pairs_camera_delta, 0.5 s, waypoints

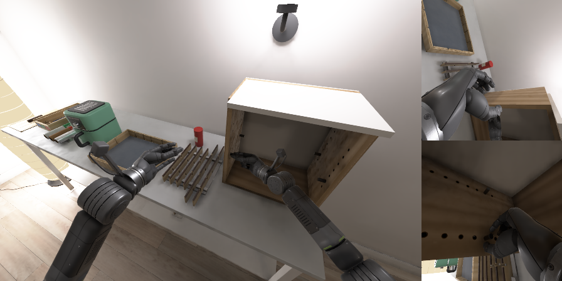R 112 67 699, -91 -25 32, 37 -18 91, 15, tips 15 25 124, 15 68 126, 6 44 75, -10 40 66, -21 39 60. L -112 25 487, 82 -36 45, 52 13 -85, 44, tips 15 -17 124, 21 -76 126, 4 -76 125, -13 -77 122, -28 -79 109. Base. Head 0 38. Camera 641, 0 -79 -62

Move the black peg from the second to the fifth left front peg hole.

R: position x=-8 y=+0 z=+3 grip=-14 thumb thumb_x=+0 thumb_y=+9 thumb_z=+0 index index_x=+1 index_y=-11 index_z=+0 middle middle_x=+0 middle_y=+0 middle_z=+0 ring ring_x=+0 ring_y=+0 ring_z=+0 little little_x=+0 little_y=+0 little_z=+0 | L: position x=+0 y=+0 z=+0 grip=+1 thumb thumb_x=+0 thumb_y=+0 thumb_z=+0 index index_x=+0 index_y=+0 index_z=+0 middle middle_x=+0 middle_y=+0 middle_z=+1 ring ring_x=+0 ring_y=+0 ring_z=+0 little little_x=+0 little_y=+0 little_z=+0 | base forward=+0 left=+0 turn_left=+0.0
